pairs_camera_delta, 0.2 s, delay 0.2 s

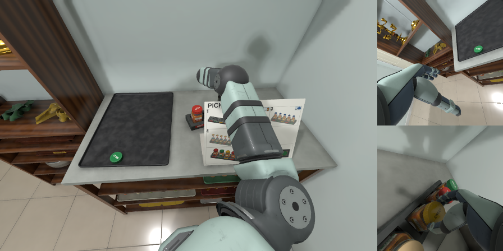R 199 -138 818, 0 66 75, 92 -29 26, 48, tips 8 9 104, 21 68 105, 7 71 106, -8 35 47. L -382 186 262, 0 66 75, 62 59 -51, 81, tips 13 10 103, 18 -89 104, 3 -89 105, -11 -90 102. Base. Head -39 49. Camera 641, 0 -66 -75

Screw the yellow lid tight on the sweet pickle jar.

R: position x=+2 y=+2 z=-2 rotation rx=-0.5 ry=+3.1 rz=+3.6 grip=-15 thumb thumb_x=+12 thumb_y=+24 thumb_z=-4 index index_x=-3 index_y=-9 index_z=-1 middle middle_x=-3 middle_y=-15 middle_z=-3 ring ring_x=+0 ring_y=+0 ring_z=+0 | L: position x=+1 y=+0 z=-1 rotation rx=+0.1 ry=+0.0 rz=+0.0 | base forward=+0 left=+0 turn_left=+0.0 | head pan=+0.1 tilt=+0.0
